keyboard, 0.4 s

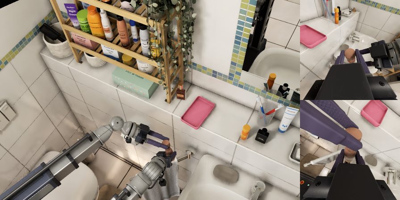R -41 1398 620, 29 73 62, 96 -25 -15, 33. L -56 1327 641, 87 43 -22, -11 -26 -96, 34. Camera 1393, -8 83 55, 100 9 0

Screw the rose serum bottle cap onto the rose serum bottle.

R> d1 r4 i2 j1 x15 L> d4 f7 s5 i2 j1 x16
